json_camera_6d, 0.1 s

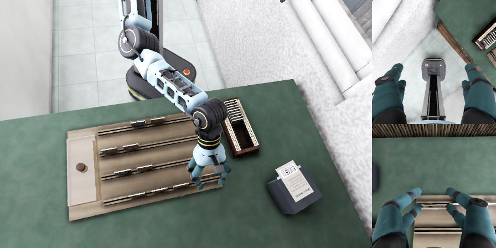R 68 162 639, 5 84 54, -97 17 -17, 45, tips 19 -31 131, 19 31 131, -19 32 131, -19 -32 131. L 320 -446 685, -10 39 92, -54 76 -37, 112, tips 19 66 131, 19 -66 131, -19 -66 131, -19 66 131. Base. Camera 759, 10 -39 -92
{"right": {"position": [0.068, 0.162, 0.639], "rotation": [0.232, 0.518, -0.823, -0.971, 0.169, -0.167], "gripper": 0.045, "thumb": [0.019, -0.031, 0.131], "index": [0.019, 0.031, 0.131], "middle": [-0.019, 0.032, 0.131], "ring": [-0.019, -0.032, 0.131]}, "left": {"position": [0.320, -0.446, 0.685], "rotation": [0.837, 0.530, -0.135, -0.538, 0.755, -0.375], "gripper": 0.112, "thumb": [0.019, 0.066, 0.131], "index": [0.019, -0.066, 0.131], "middle": [-0.019, -0.066, 0.131], "ring": [-0.019, 0.066, 0.131]}, "base": [0.000, 0.000, 0.000]}

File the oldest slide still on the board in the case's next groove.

{"right": {"position": [0.096, 0.120, 0.644], "rotation": [0.232, 0.522, -0.821, -0.969, 0.195, -0.150], "gripper": 0.046, "thumb": [0.019, -0.031, 0.131], "index": [0.019, 0.031, 0.131], "middle": [-0.019, 0.031, 0.131], "ring": [-0.019, -0.030, 0.131]}, "left": {"position": [0.320, -0.446, 0.685], "rotation": [0.838, 0.529, -0.136, -0.538, 0.755, -0.376], "gripper": 0.112, "thumb": [0.019, 0.066, 0.131], "index": [0.019, -0.066, 0.131], "middle": [-0.019, -0.066, 0.131], "ring": [-0.019, 0.066, 0.131]}, "base": [0.000, 0.000, 0.000]}
